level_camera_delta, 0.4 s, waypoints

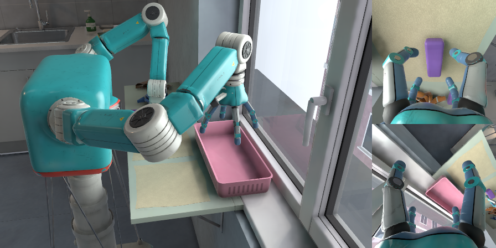R 112 431 797, 0 100 0, -17 0 99, 126, tips 0 -73 123, 72 0 123, 0 72 123, -72 0 123. L -126 710 1271, -4 99 13, -57 9 -81, 80, tips 0 47 123, 46 0 123, 0 -47 123, -47 0 123. Base. Camera 768, 0 47 88, 100 1 0

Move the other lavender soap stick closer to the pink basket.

R500500500500500500500 L482407547484509498501t500500500i500500500m500499500r499500500 B500500500
